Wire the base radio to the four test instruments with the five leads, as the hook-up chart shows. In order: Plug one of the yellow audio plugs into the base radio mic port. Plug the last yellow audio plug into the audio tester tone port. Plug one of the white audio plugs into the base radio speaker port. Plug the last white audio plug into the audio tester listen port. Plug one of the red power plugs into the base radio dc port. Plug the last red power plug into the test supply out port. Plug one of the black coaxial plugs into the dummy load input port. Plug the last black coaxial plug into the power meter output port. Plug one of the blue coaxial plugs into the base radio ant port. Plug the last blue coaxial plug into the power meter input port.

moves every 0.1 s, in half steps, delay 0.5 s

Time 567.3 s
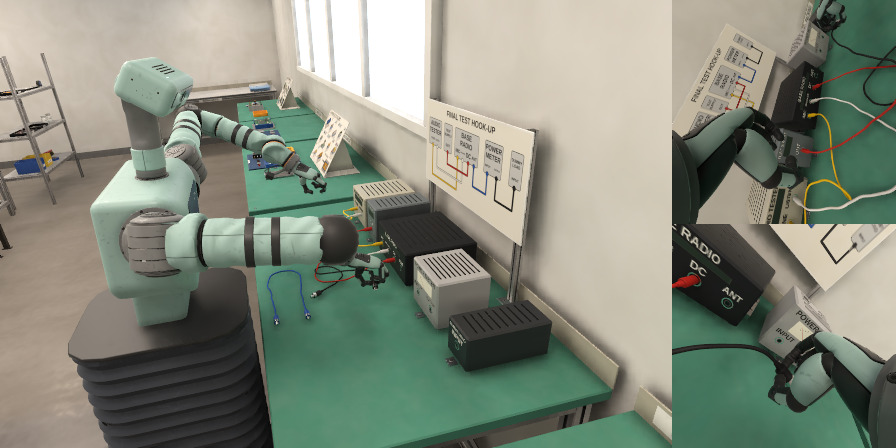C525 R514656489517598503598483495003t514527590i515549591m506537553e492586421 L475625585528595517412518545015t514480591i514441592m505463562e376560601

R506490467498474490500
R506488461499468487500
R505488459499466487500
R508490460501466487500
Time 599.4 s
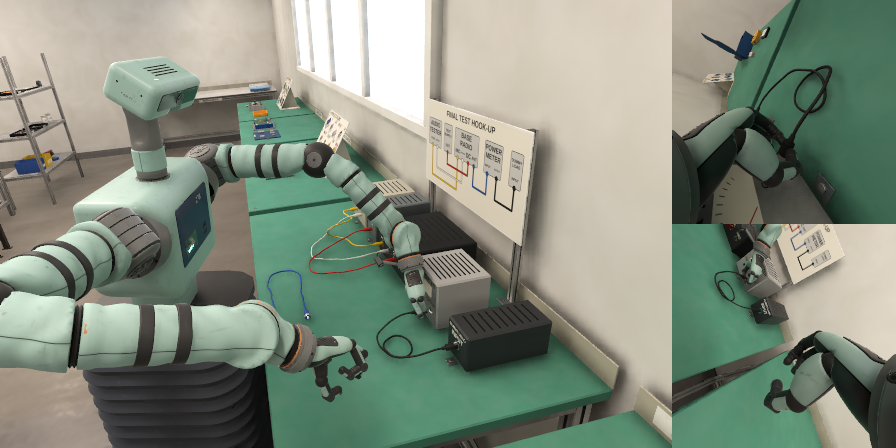C525 R497625373531594489577482561015t514520591i514559592m505537562e402561338 L541666469523597500497501600004t518474590i515452591m505462553e482576516

L503496503t498490496e501514504
L503496503e501514504
L504498505e501512502
L506498504e500512500
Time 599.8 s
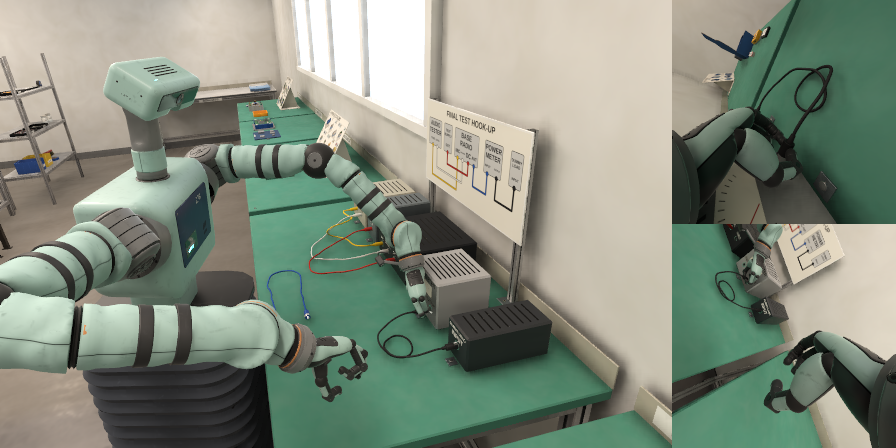C525 R497625373531594489577482561015t514520591i514559592m505537562e402561338 L542666470523597500497501600004t518474590i515452591m505462553e482577517

Le499510498
hold
hold
L506500509t499487494i502512493
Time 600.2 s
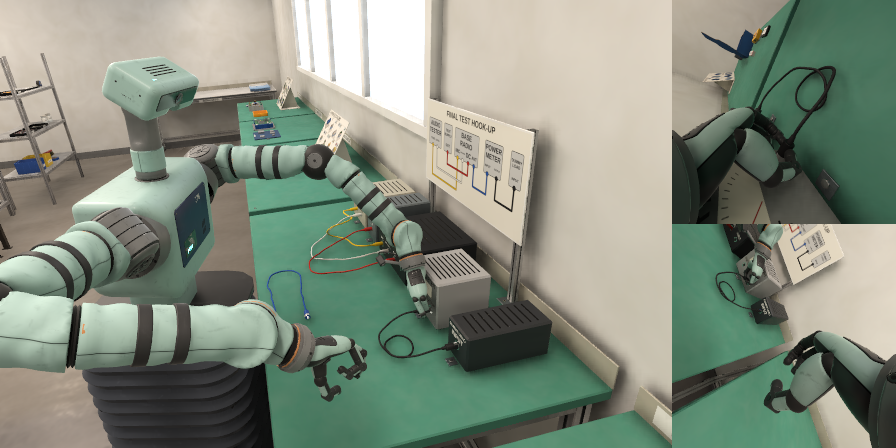C525 R496625373531594489577481561015t514520591i514559592m505537562e402561338 L542666469524597501497500600004t516474591i515452591m505462553e482578518

L508502510t500482491i503516490
L509500512t500482490i503516489e500516504
L510498513t500481490i502517489e501514508
L513498512t500481489e500516506
